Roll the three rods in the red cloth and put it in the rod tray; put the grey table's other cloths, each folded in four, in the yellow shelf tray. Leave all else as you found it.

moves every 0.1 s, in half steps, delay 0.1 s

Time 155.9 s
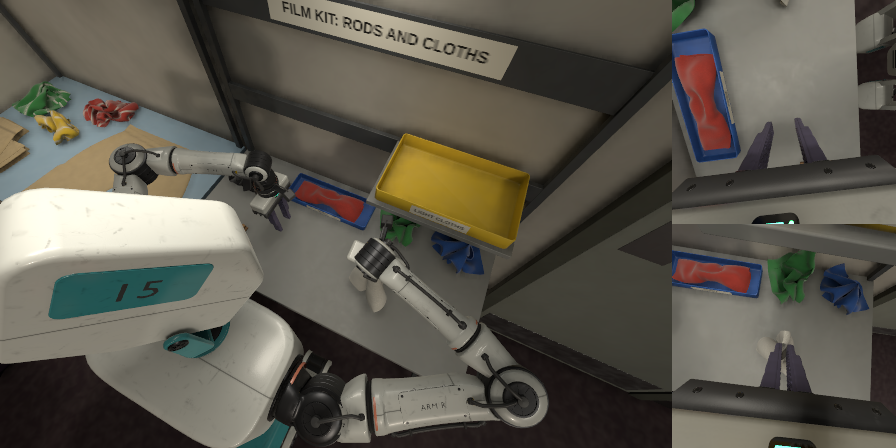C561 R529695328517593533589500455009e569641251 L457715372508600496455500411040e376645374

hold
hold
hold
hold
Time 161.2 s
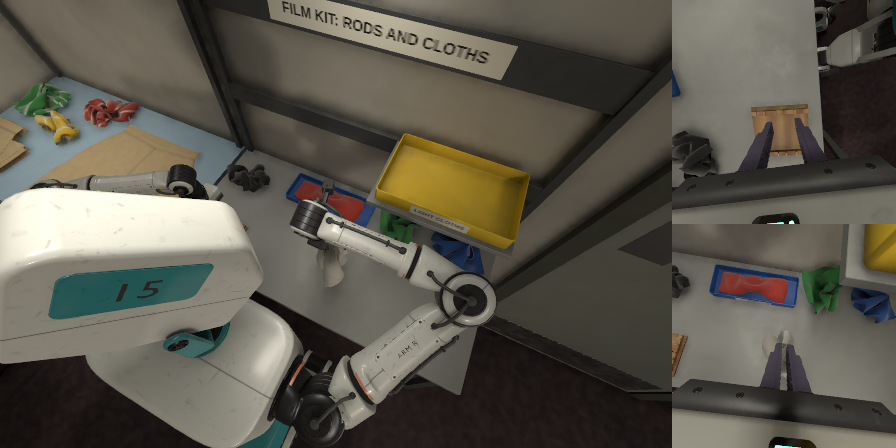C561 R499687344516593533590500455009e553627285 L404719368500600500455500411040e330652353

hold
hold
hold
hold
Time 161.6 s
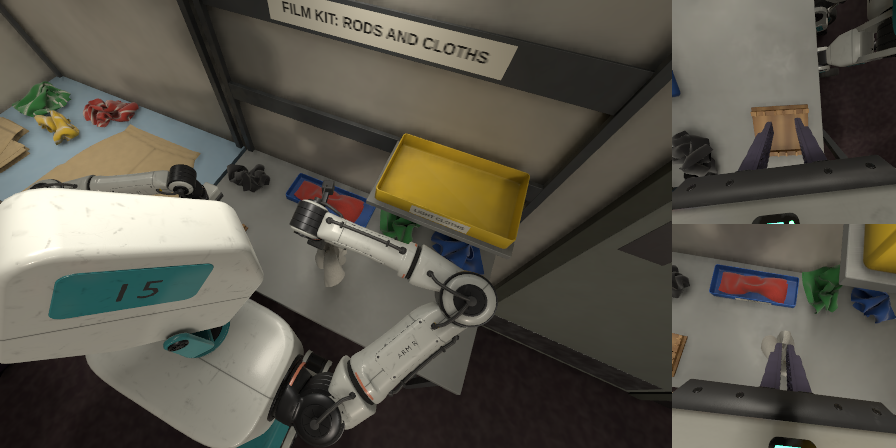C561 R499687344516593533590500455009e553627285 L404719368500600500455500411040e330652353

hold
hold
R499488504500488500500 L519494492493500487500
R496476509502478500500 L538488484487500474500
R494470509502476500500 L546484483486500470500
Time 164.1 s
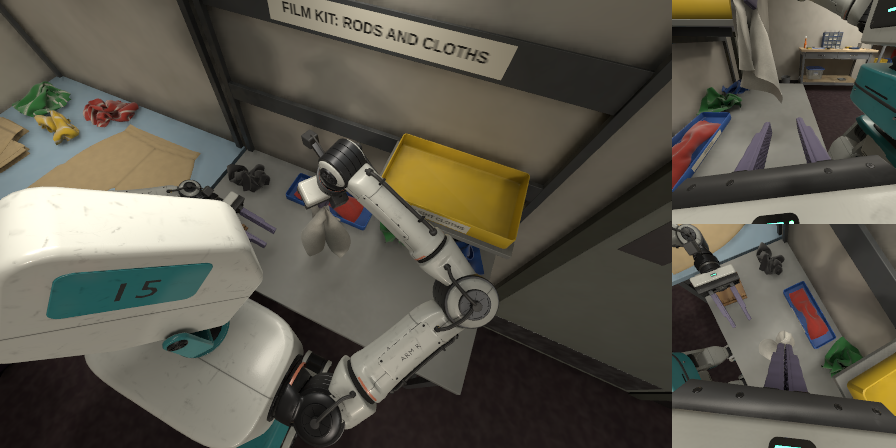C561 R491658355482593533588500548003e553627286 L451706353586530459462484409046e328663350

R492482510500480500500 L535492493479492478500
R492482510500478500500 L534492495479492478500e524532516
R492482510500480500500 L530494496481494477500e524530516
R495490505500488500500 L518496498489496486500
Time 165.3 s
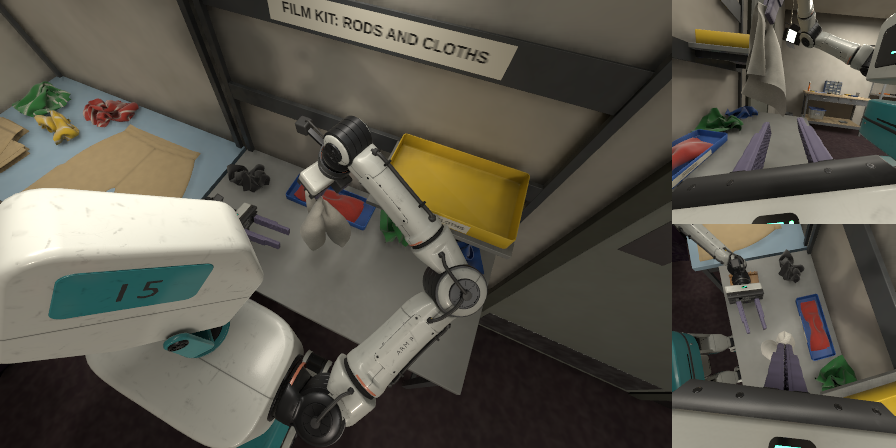C561 R488653358475593528575500566003e550627290 L461704352592500462463474411049e334672355

hold
hold
hold
hold
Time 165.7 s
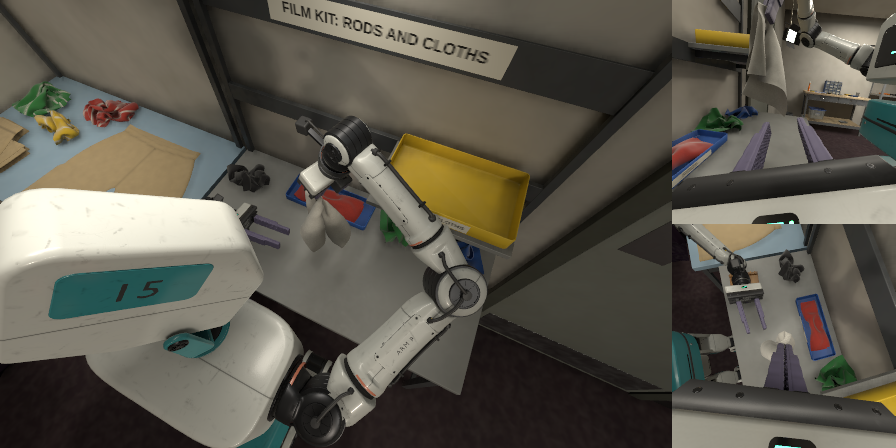C561 R488653358475593528575500566003e550627290 L461704352592501462463474411049e334672355

hold
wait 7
L515502491504492497500
L529502484505486493497
L537500482506484491500
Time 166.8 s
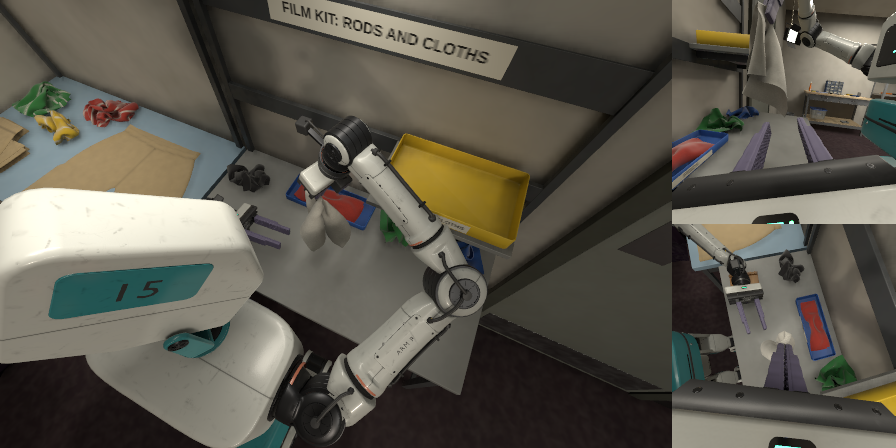C561 R488653358475593528575500566003e550627290 L462704351593500464465475410049e334672355

L538500484507484493500
L535502483507484493500
L533502483507484493495
L533502483505482493500
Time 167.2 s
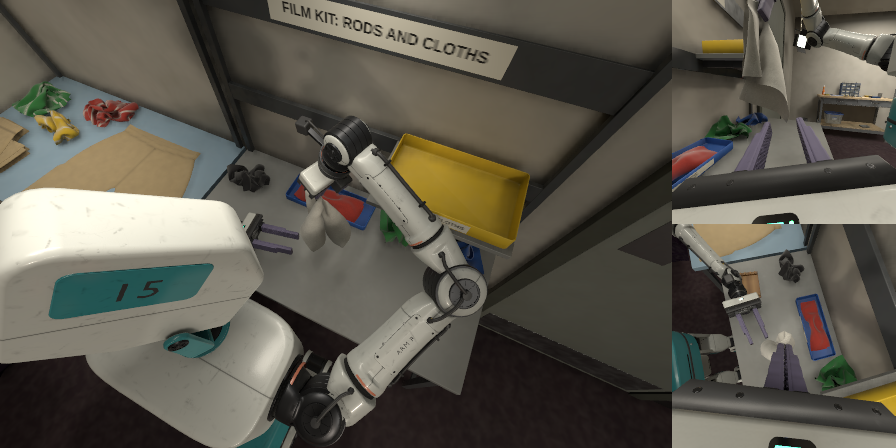C561 R488653358475593528575500566003e550627290 L470704347597496475475482405046e336679354

L533502483505484493500
L520502490503490495500
hold
hold
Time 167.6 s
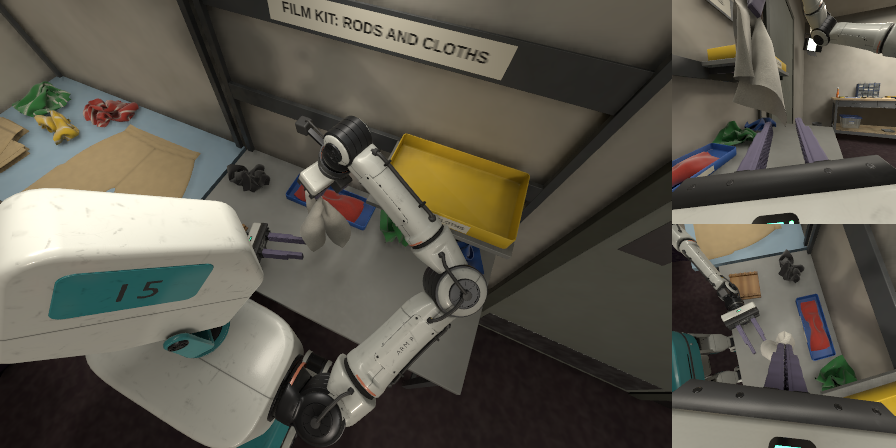C561 R488653358475593528575500566003e550627290 L477705344599492485484486402042e338690350

hold
L514498497500500500497
L525496495
L531496494
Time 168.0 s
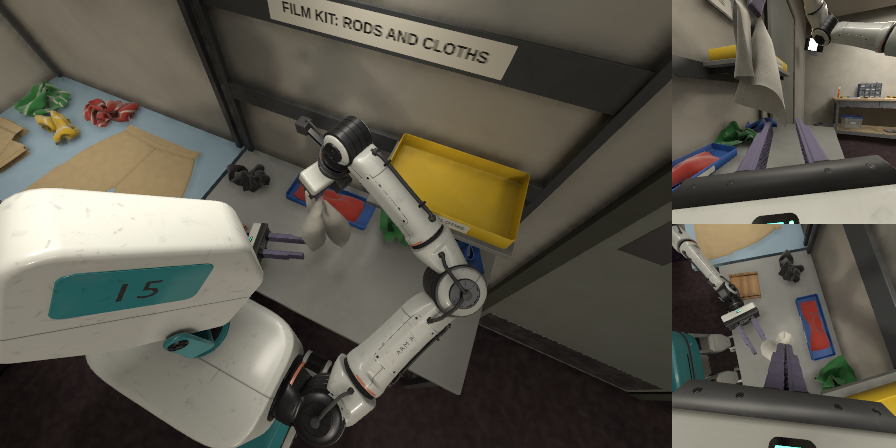C561 R488653358475593528575500566003e550627290 L478704344599492486485486402042e339691350

L532496496
L532496496
L527498495500500500497
L518500496
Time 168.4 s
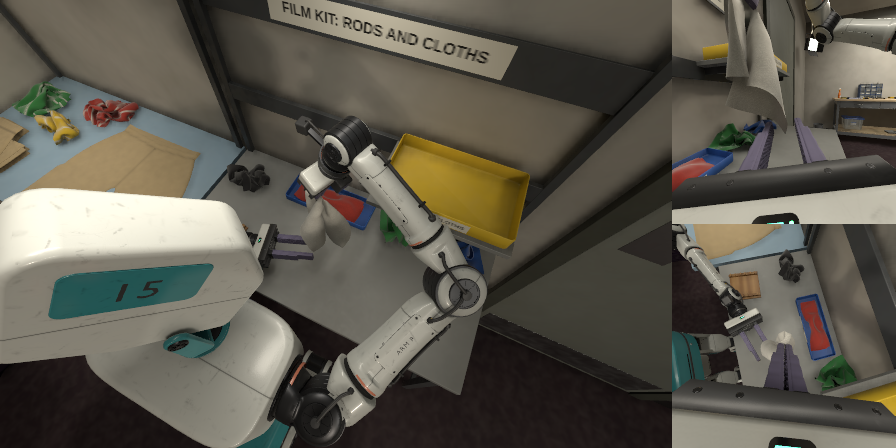C561 R488653358475593528575500566003e550627290 L485703343599491486485486402039e344695352

hold
hold
L498500500500500500491
hold
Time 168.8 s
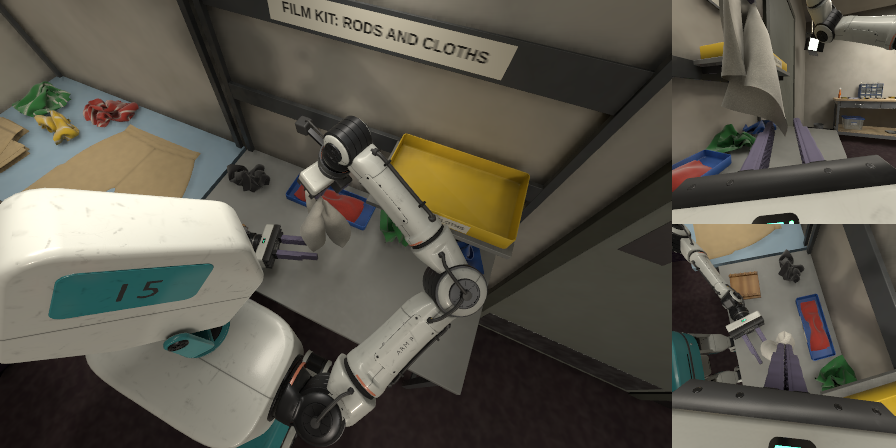C561 R488653358475593528575500566003e550627290 L487703343599491486485486402036e346697352

L500500500
L500500500500500500491
hold
L500500500500500500491
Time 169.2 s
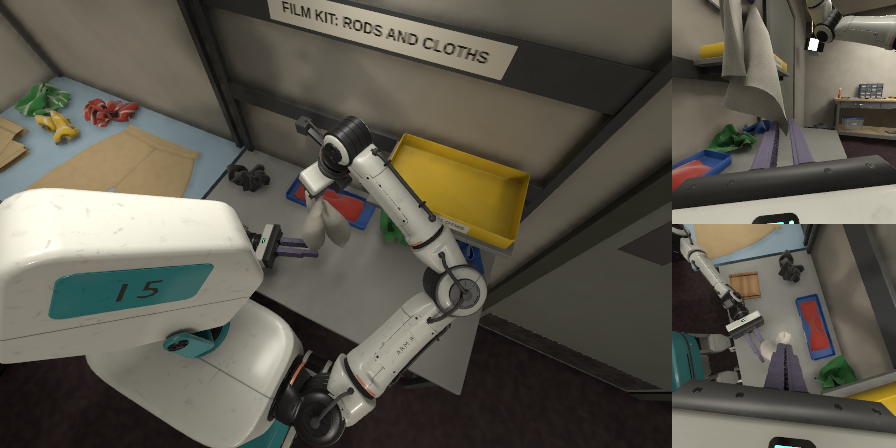C561 R488653358475593528575500566003e550627290 L487703343599491486485486402018e346697352

hold
L500500500500500500495
hold
hold
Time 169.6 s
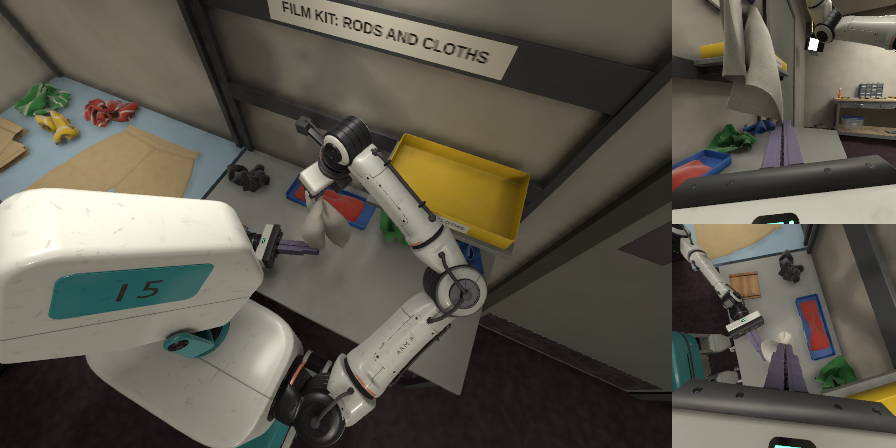C561 R488653358475593528575500566003e550627290 L487703343599491486485486402002e346697352

hold
hold
hold
hold
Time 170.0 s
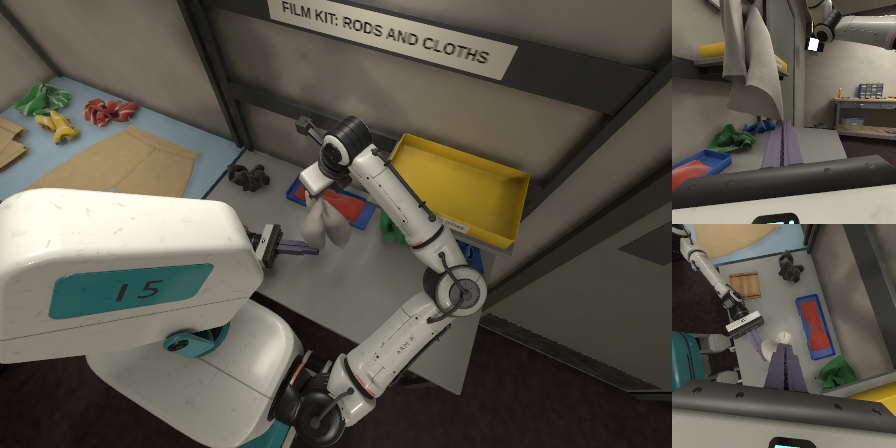C561 R488653358475593528575500566003e550627290 L487703343599491486485486402002e346697352

hold
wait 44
R506504489505496503500 L498492500506508509500
R513510475507494507500 L496484503509516516500
R518514470508496509500 L495480505510520520500
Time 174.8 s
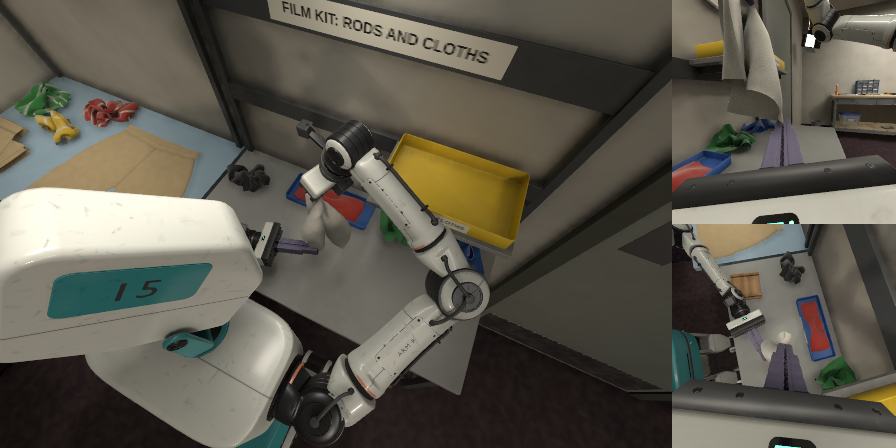C561 R489654356473592530574499567003e551628289 L486702343598496482481488403002e346693354

R515516473508496509500 L493480505511520522500
R515516475507494507500 L491478508511518522500
R515518475505494507500e530524457 L491476506512520520500
R515518475508496509500 L493476505512520520500
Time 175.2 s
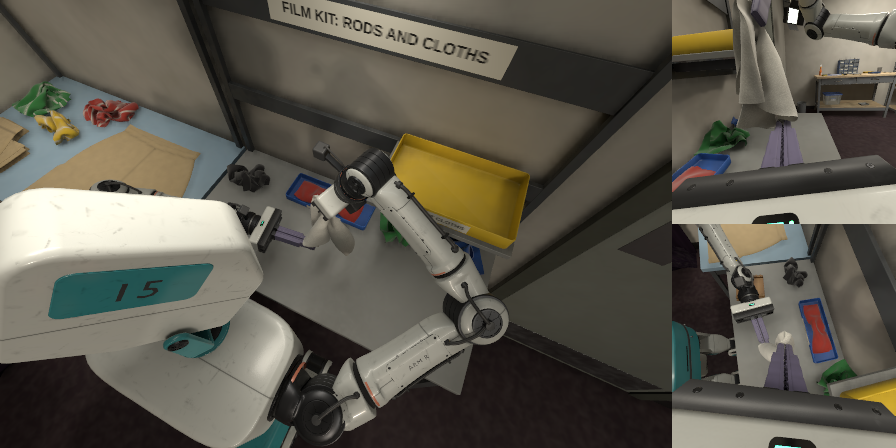C561 R493657350467588534572499570003e559634280 L485698344594513468469491405002e349669366

R516518476508496509500 L493474505513518522500
R516520476508494509500 L493474504513512524500
R516522478508494511500 L491474504515508524500
R516522478508496511500 L491472504515506524500
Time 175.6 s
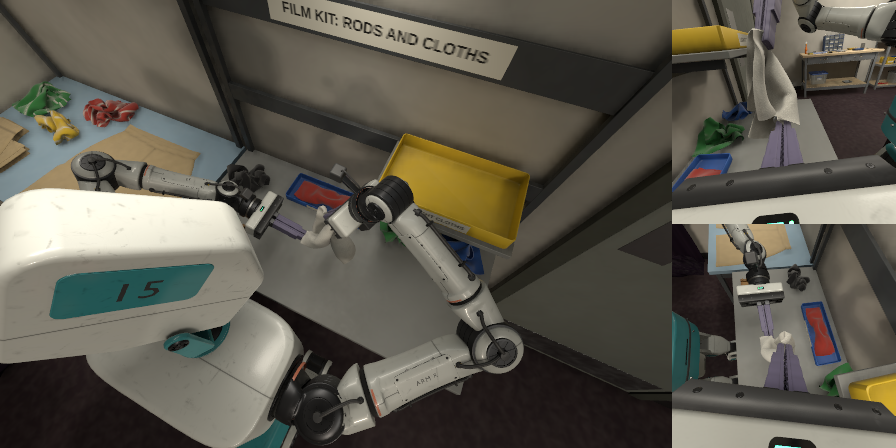C561 R496662345460583539569500572003e565641270 L483693345586532460460494409002e355645368

R516524478508496511500 L491470506515504526500
R515526481508496511500 L489468506515502526500
R515526481511496512500 L489466506515504524500
R515528481511496512500 L491466504517504523500e527418460
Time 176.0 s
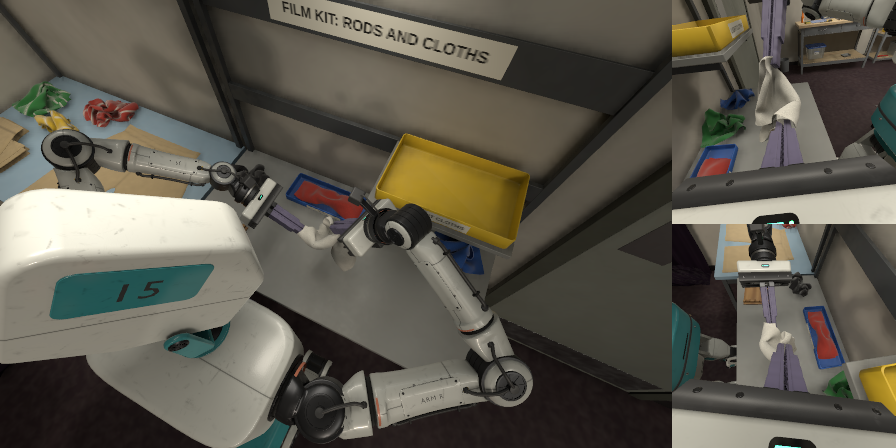C561 R499667340452577543567500574003e570649258 L480686346577551463458497409002e360623363

R516530480508496511500 L493466504517504525500e525430460
R516530478508496511500 L491466506515504526500e525440460
R515532481510498510512 L491464506515504526500e525446460
R515534481513498514500 L493460504513502524500e525452462
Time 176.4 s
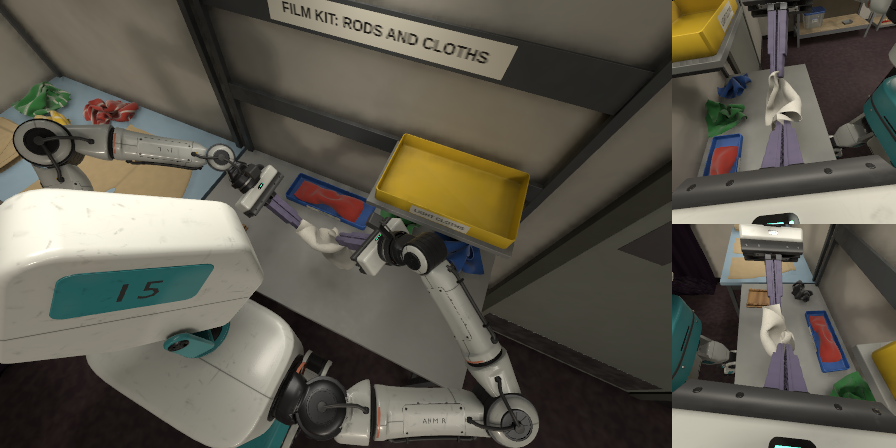C561 R503674336445569547565500576003e571655244 L478678348565569468456500410002e365607354

R514536479514496518527 L492458502513500524500e526458466
R515538481514496518500 L494456501513500524500e527466470
R513540481514496518539 L495452503511500524500e529472474
R516542480514496518500 L495448503511500524500e531478480
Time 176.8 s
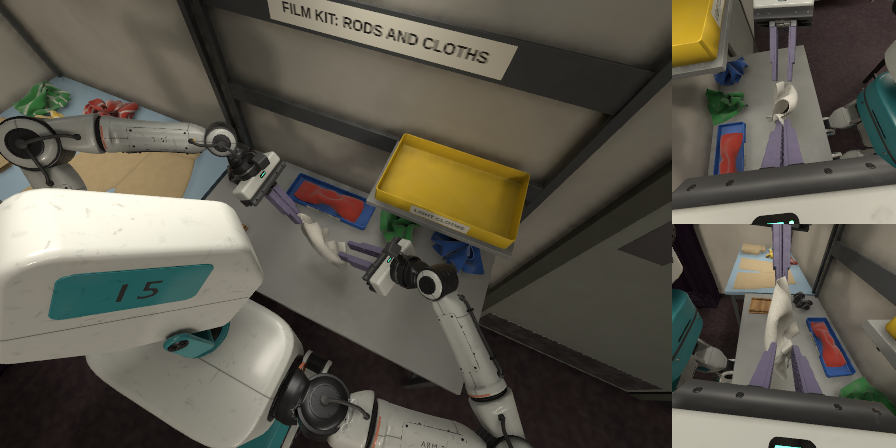C561 R506682332436556552563500578038e569658227 L477669348551582475455500410002e370598347

R520546478514496518500 L495444503513502524500e534484487
R526552475516496519503 L495438503513502526500e541486490
R529552474516498519500 L495438503513500526500e547488491
R521532484 L498460500507500517500e531494494
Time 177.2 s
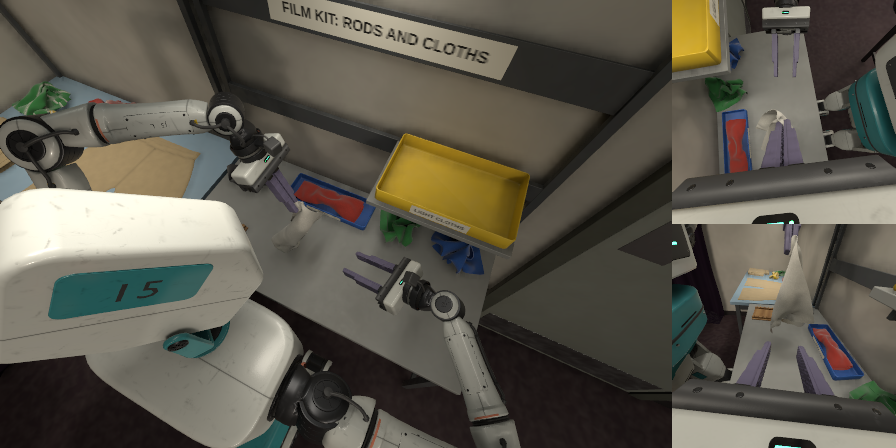C561 R511693326427540556561501579048e565657215 L475656349534593483455500411002e378594343

R507510495503498504500 Le514498499
L498500500500500500500
Re498504498
hold
